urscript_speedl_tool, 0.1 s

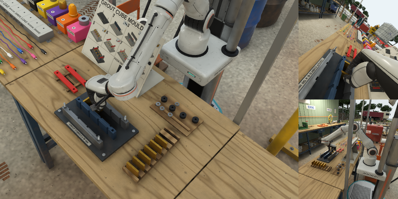R -149 945 745, -5 100 7, -65 -8 76, 0, tips 23 55 176, 24 78 178, 9 64 89, -15 61 79, -31 60 72. Base. Camera 1011, 6 77 64, 100 -7 0

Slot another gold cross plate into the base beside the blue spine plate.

speedl(in_tool([0.000, 0.000, 0.000, 0.00, 0.00, 0.00]), a=5)
rq_move(255)
set_thumb([-0.016, -0.052, 0.015])
set_index([-0.005, 0.057, 0.015])
set_middle([0.000, 0.000, 0.000])
set_ring([0.000, 0.000, 0.000])
set_little([0.000, 0.000, 0.000])
set_base([0.000, 0.000, 0.00])
